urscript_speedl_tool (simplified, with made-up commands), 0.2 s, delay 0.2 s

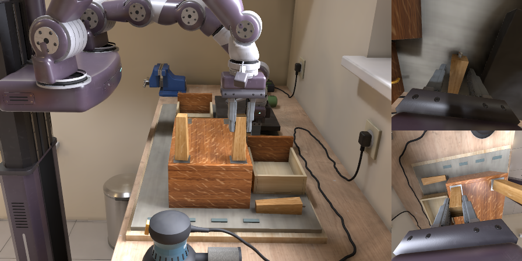R 107 348 855, -1 100 -2, -100 -1 -1, 28. L 200 540 1214, -1 100 0, 1 0 100, 52. Base. Camera 589, 0 39 92, 100 -1 0

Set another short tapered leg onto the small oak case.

right: speedl(in_tool([0.001, -0.002, 0.001, 0.00, 0.00, 0.00]), a=5)
right: rq_move(206)
left: speedl(in_tool([-0.001, 0.001, 0.005, 0.04, -0.01, 0.00]), a=5)
left: rq_move(224)
set_base([0.000, 0.000, 0.00])
